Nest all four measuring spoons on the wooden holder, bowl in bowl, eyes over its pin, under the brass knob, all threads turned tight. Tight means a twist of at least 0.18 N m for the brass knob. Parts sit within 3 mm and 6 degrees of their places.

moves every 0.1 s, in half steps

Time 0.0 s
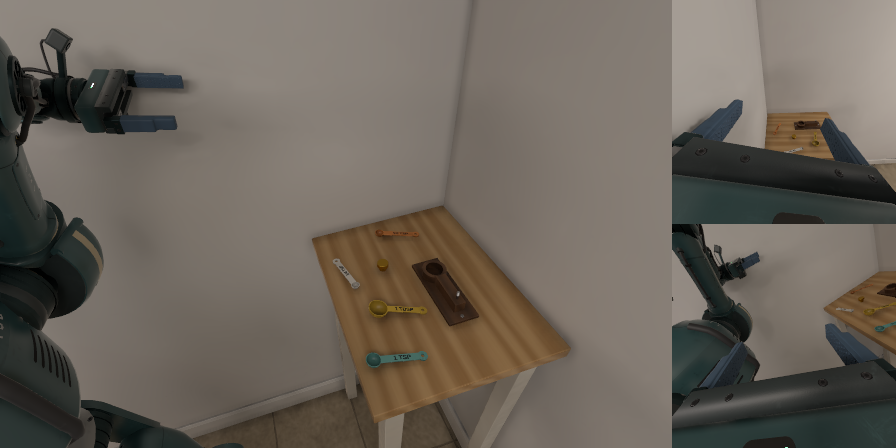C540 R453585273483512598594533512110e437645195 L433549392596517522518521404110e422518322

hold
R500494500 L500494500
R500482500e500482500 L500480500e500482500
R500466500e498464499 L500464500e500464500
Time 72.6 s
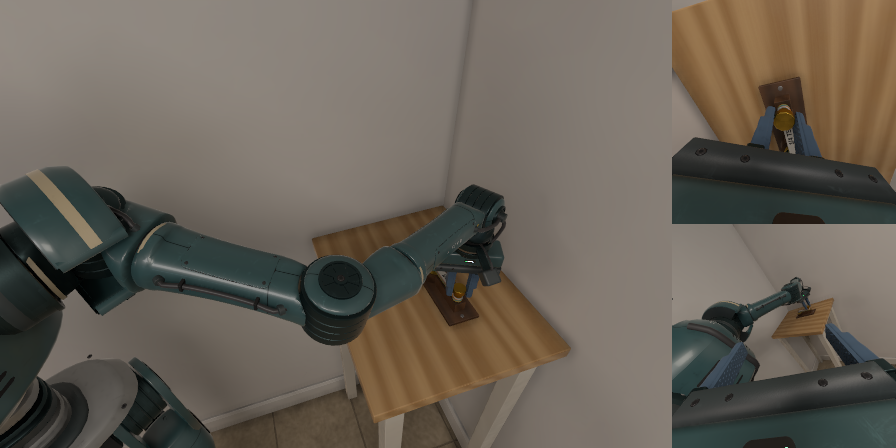C540 R417569234562512578571533438110e348629195 L553647362500600501403500524026e495586314

L501500498498540499500
hold
hold
L501500498500500500511
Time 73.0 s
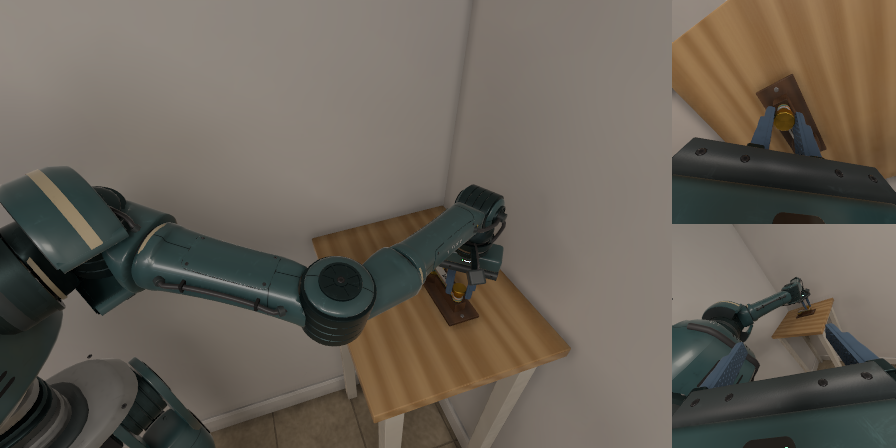C540 R417569234562512578571533438110e348629195 L553647362500600501409500541026e495586314

hold
hold
hold
L499500502498498499500
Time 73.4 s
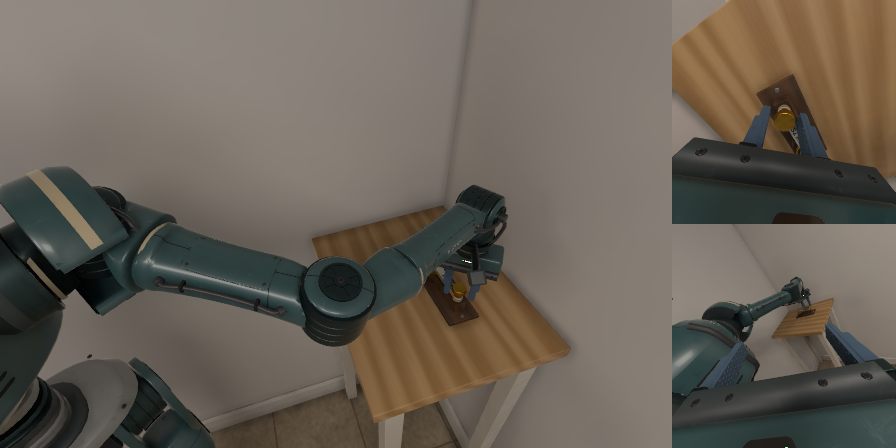C540 R417569234562512578571533438110e348629195 L553647362500600501409500541037e495586314

L500500500500480500500
L500500500500456500500
L500500500500428500500
L500500503500404500500
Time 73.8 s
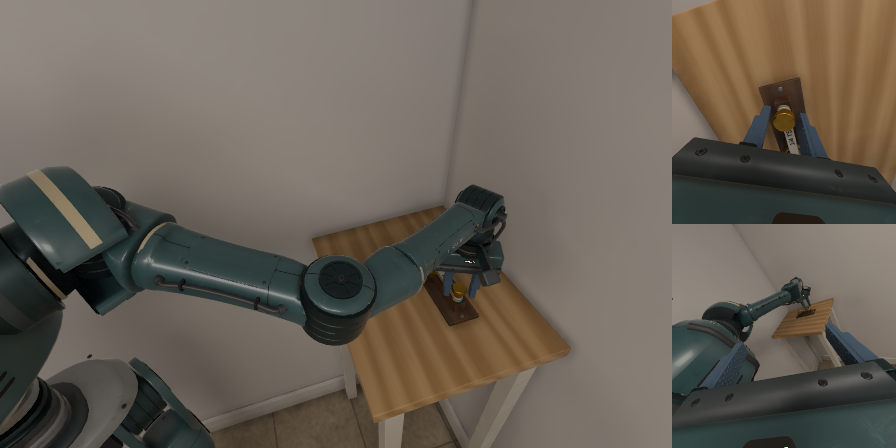C540 R417569234562512578571533438110e348629195 L553647362500600500400500509037e495585315

L502500501503394500500
L500500500503390500500
L498500499500388500500
L500500500500388500500
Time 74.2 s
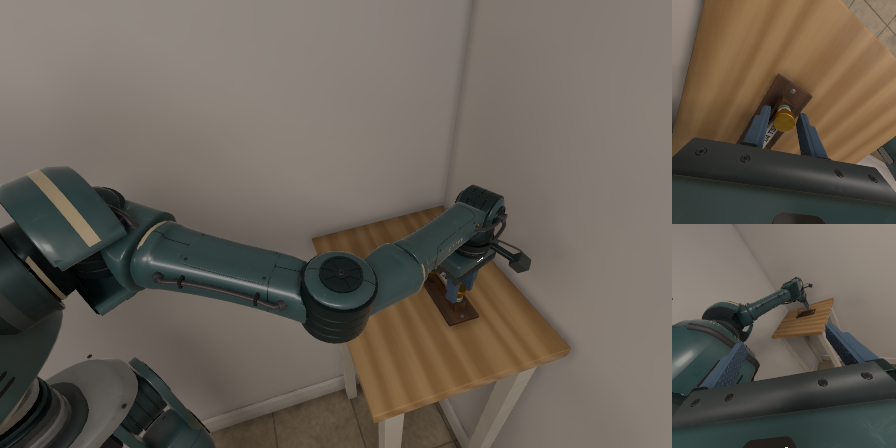C540 R417569234562512578571533438110e348629195 L553647362500600500426500433037e495584314

L500500500502388501500
L500500500502388501500
L500500500502390501500
L500500500503390500500
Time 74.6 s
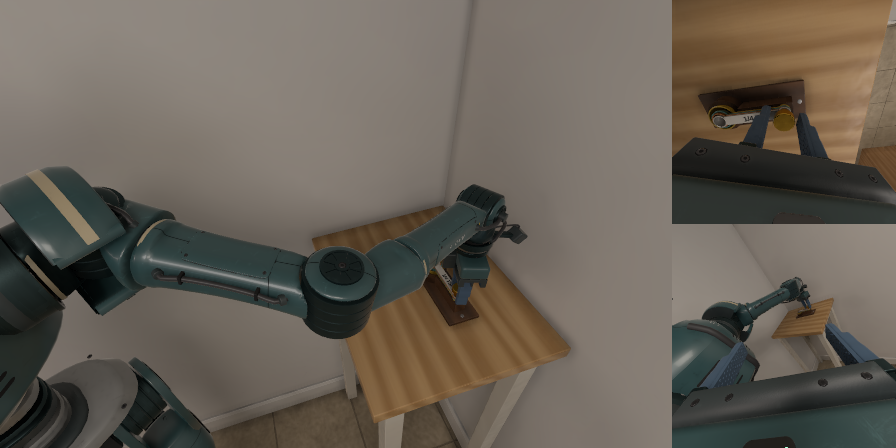C540 R417569234562512578571533438110e348629195 L553647362499600500501500400037e496582315

L500500500503388500500
L500500500500388500500
L500500500500390500500
L500500500502390501500
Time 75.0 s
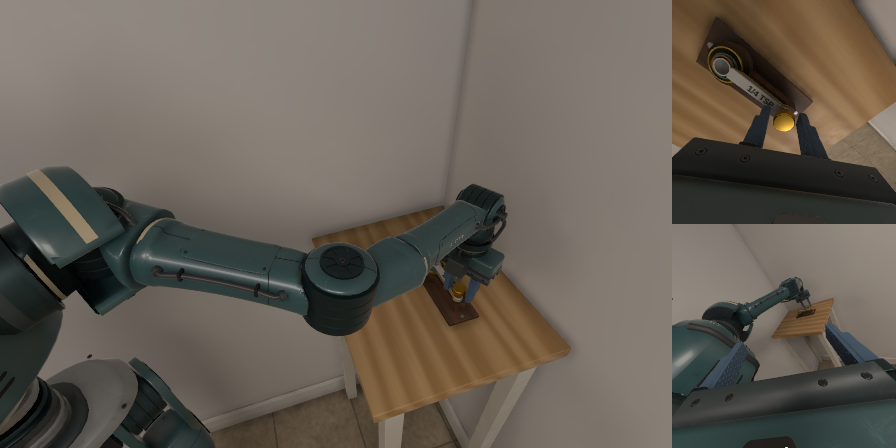C540 R417569234562512578571533438110e348629195 L553647362500600500576500435037e496581315

L501500498502388501500
L500500500503388500500
L500500500503390500500
L500500500500390500500
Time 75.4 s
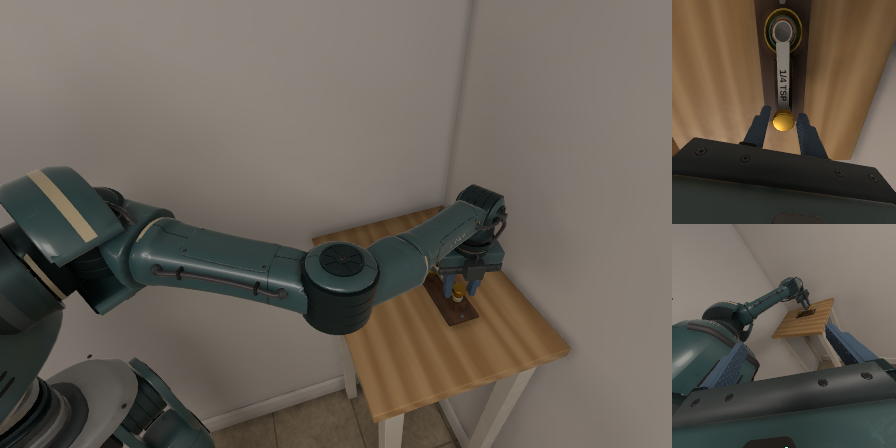C540 R417569234562512578571533438110e348629195 L553647362500600500599500514037e496580315

L500500500500390500500
L500500500502388501500
L500500497502390501500
L500500500502390501500
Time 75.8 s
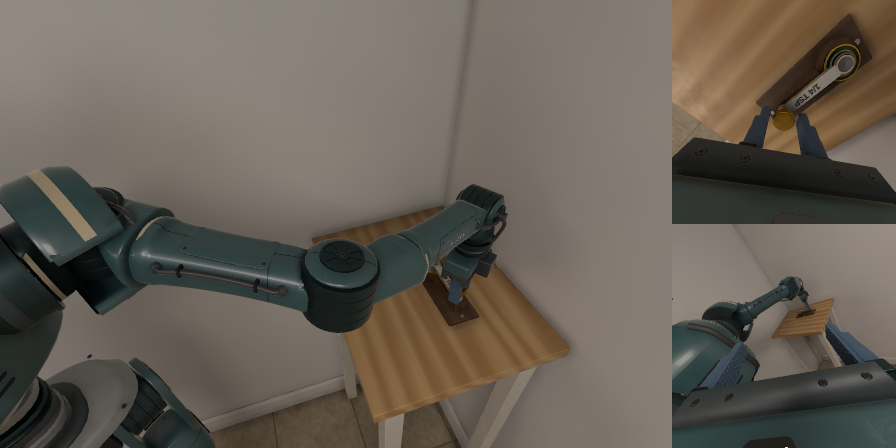C540 R417569234562512578571533438110e348629195 L553647362500600500555500583037e496579315

L500500500500408500500
L500500500501432498479
L500500500500460500500
hold
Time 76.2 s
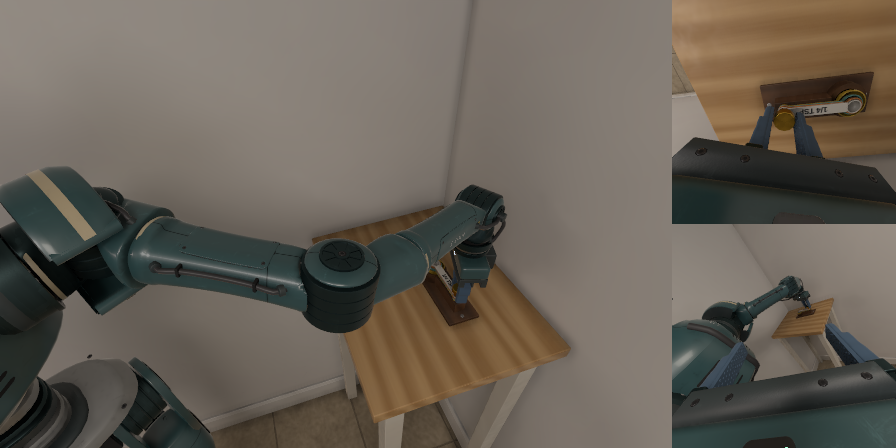C540 R417569234562512578571533438110e348629195 L553647362500600500505500600027e496579315

L500500500500498500500
L500500500500502500500
L500500500500520500500
L500500500500542500500e498508499
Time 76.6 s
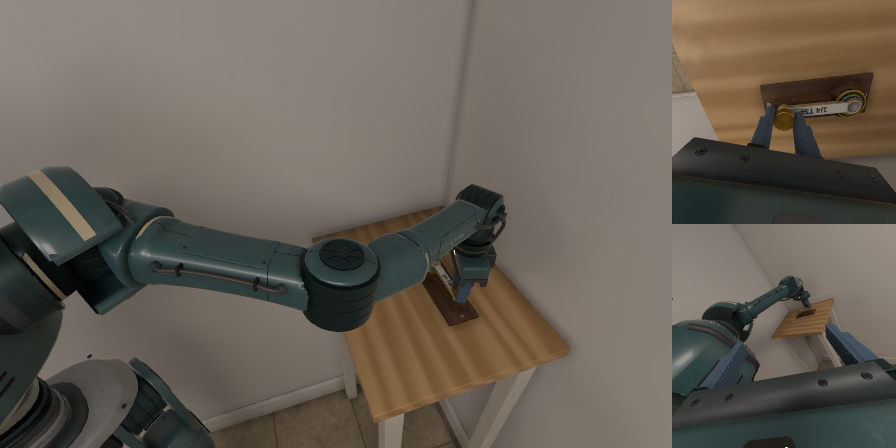C540 R417569234562512578571533438110e348629195 L553647362500600500510500600026e496579315

L500500500500570500500
L500500500500594500500
L500500500498606499500
L500500500497608500500
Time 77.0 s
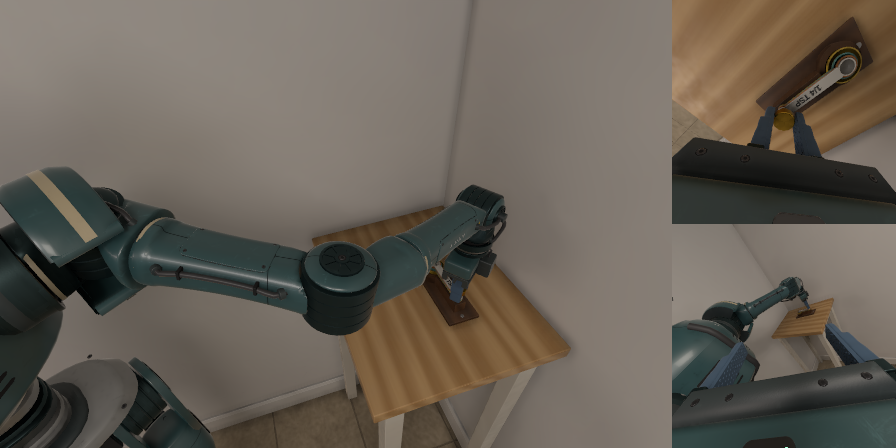C540 R417569234562512578571533438110e349629195 L553647362500600500568500573026e496580314

L500500500499608502500
L500500500500608500500
L500500500497608500500
L502500501497608500500
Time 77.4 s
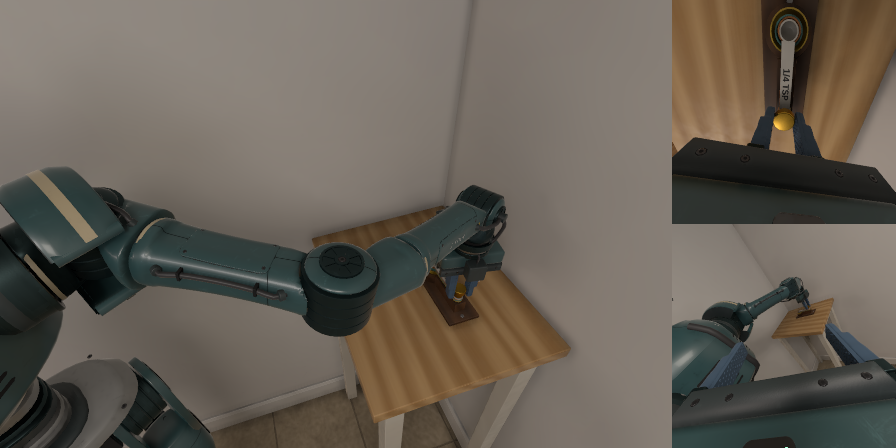C540 R417569234562512578571533438110e349629195 L553647362500600500600500500026e496580315

L502500501498608499500
L502500501500608500500e497510498
L502500501498608499500
L502500501498610499500
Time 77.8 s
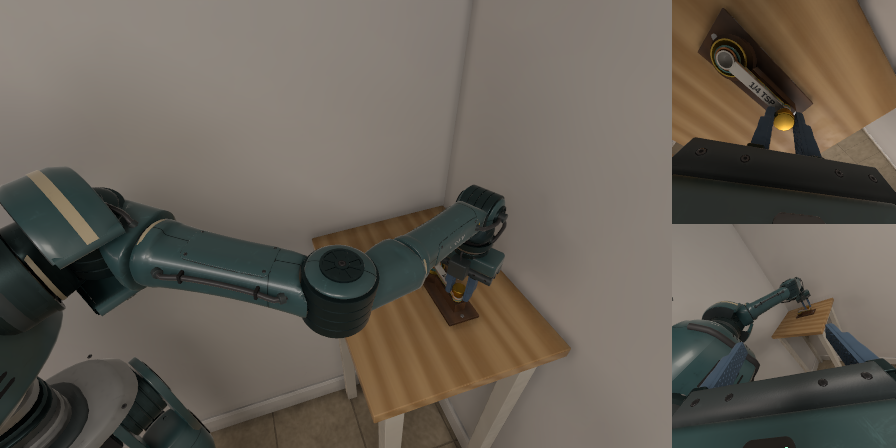C540 R417569234562512578571533438110e349629195 L553647362499600500568501426026e496582315

L502500501498608499500
L502500501498608499500
L503500500498608499500
L503500500498608499500
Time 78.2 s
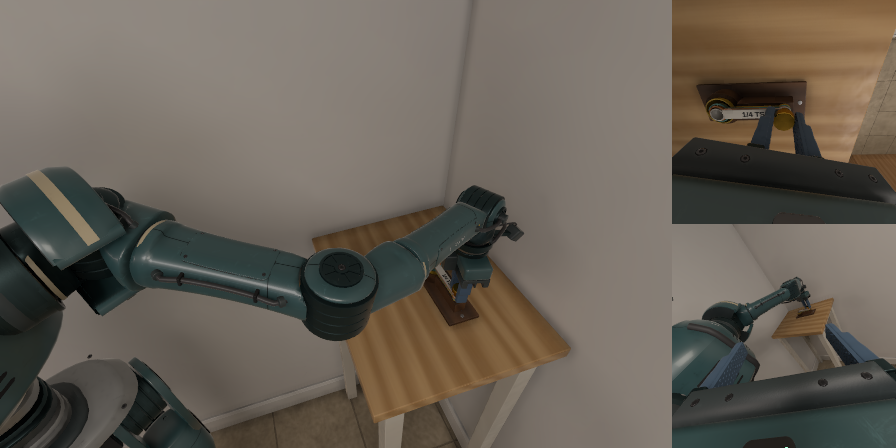C540 R417569234562512578571533438110e349629195 L553647362499600501491501400026e496583314

L503500500496608499500
L503500500496608499500
L503500500497598500500
L503500500498586499500e499510502
